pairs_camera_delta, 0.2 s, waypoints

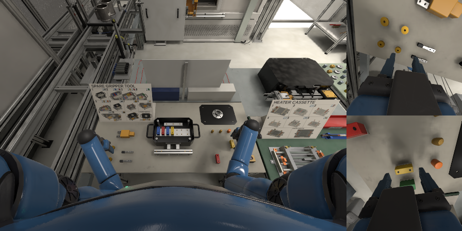R 410 175 879, 0 53 85, 0 -85 53, 78. L -399 220 799, 0 53 85, 98 -15 10, 48. Base. Head 0 58. Camera 906, 0 -53 -85

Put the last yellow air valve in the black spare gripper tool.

R: position x=+0 y=+9 z=+13 | L: position x=+0 y=+0 z=+0 | base forward=+0 left=+0 turn_left=+0.0 | head pan=+0.1 tilt=+0.1
